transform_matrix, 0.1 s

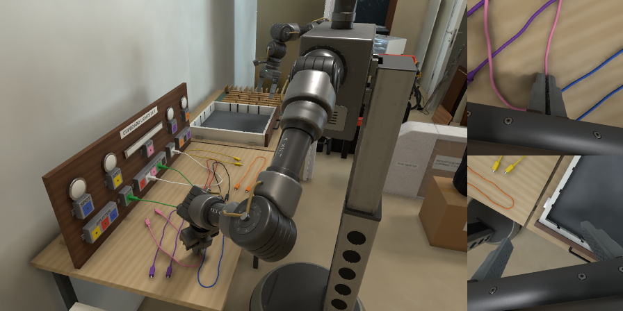R 399 -413 1101, 17 19 -97, 77 -64 1, 101. L 350 397 835, 26 -16 -95, -51 -86 1, 3. Base. Camera -36 1006 1572, 34 -80 -49, -92 -39 0
right matrix: 0.621 0.766 0.167 0.399 0.742 -0.643 0.190 -0.413 0.253 0.006 -0.967 1.101; gripper: 0.101
left matrix: 0.819 -0.510 0.264 0.350 -0.484 -0.860 -0.162 0.397 0.310 0.005 -0.951 0.835; gripper: 0.003
base: 0.000 0.000 0.000

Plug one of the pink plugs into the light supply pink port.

left matrix: 0.810 -0.521 0.267 0.350 -0.494 -0.853 -0.168 0.396 0.316 0.004 -0.949 0.837; gripper: 0.000
